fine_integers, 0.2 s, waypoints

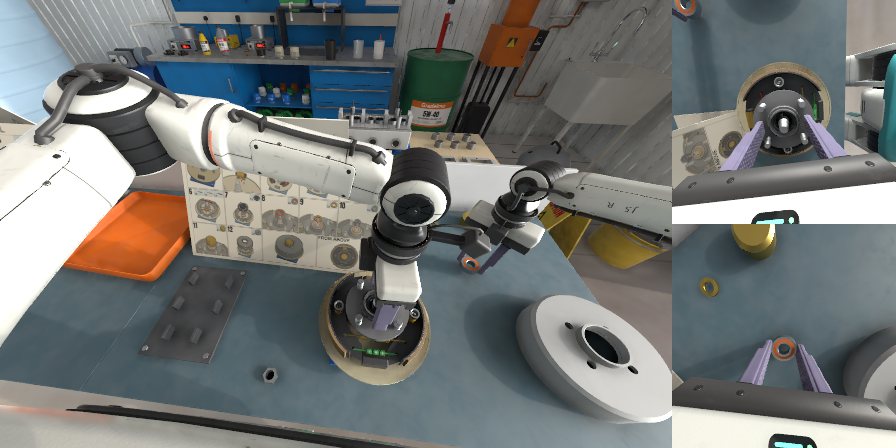R 514 -311 40, 0 0 -100, -64 -77 0, 45. L 335 -50 141, 0 0 -100, -100 -2 0, 74. Base. Head 6 47. Camera 150 8 537, 68 7 -73, 11 -99 0
51386,-31134,3960,29526,-10695,13,4499,33507,-4995,14069,22454,-21949,5,7380,0,0,0,1088,8198

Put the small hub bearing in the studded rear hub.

50782,-30194,7760,29519,-10688,-5,3496,33532,-3382,17369,23481,-20847,7,7380,0,6,1,1094,8192
